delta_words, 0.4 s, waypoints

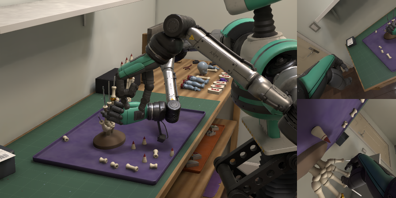R -126 514 1432, -85 -5 53, -53 4 -85, 10, tips 15 30 124, 15 66 125, 6 43 69, -10 42 60, -22 40 55. L -25 341 999, 0 100 1, 96 0 -28, 10, tips 15 -29 125, 15 -65 126, 6 -43 74, -10 -41 66, -22 -39 60. Base. Camera 644, 1 31 95, 100 -3 0

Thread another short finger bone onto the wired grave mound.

R right 25 up 23 near 52 tipnear 2 tipright 4 open 1t500500500i500499500m500500503r500498505l501499504 L right 0 open 1t500500500i500500500m500500499r500501500l501500500 B500500500
